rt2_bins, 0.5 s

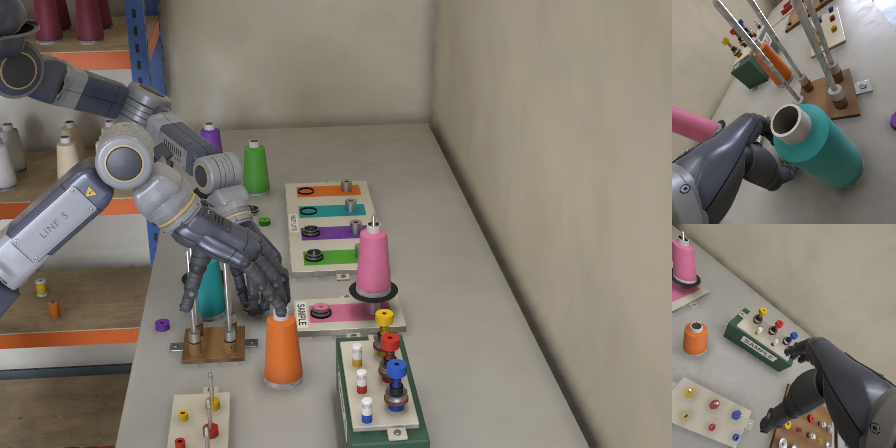R 478 -406 1087, 0 0 -100, 100 -1 0, 96, tips 15 -12 123, 21 106 124, 4 106 125, -13 107 122, -28 104 102. L 488 5 856, 2 -4 -100, -50 87 -4, 23, tips 15 -27 124, 24 -65 125, 7 -66 125, -10 -40 63, -21 -39 57. Base. Camera 530 -1515 1693, 6 91 -41, 100 -8 -1

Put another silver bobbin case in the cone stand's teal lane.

0 128 128 128 128 128 128 0 128 128 128 128 128 128 128 128 128 128 128 128 128 128 128 132 139 145 128 128 132 232 128 128 128 128 129 128 128 128 128 128 128 124 128 128 125 128 128 128
